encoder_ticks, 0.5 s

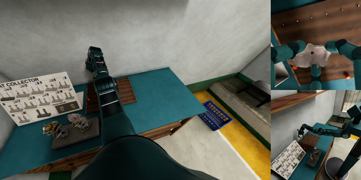R joints -18 74 33 26 -73 139, 700 249 152, 6 2 -100, -53 -85 -5, 40, tips 0 -28 152, 23 13 152, -26 15 152. Torso joints 601. Base. Camera 107 -7 652, 64 -6 -77, -10 -100 0
1844,2890,2425,2342,1222,3631,40,0,-28,152,23,13,152,-26,15,152,601,0,0,2048

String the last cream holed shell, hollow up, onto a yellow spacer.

1844,2889,2421,2342,1226,3629,25,0,-22,150,16,10,150,-19,10,150,641,0,0,2048
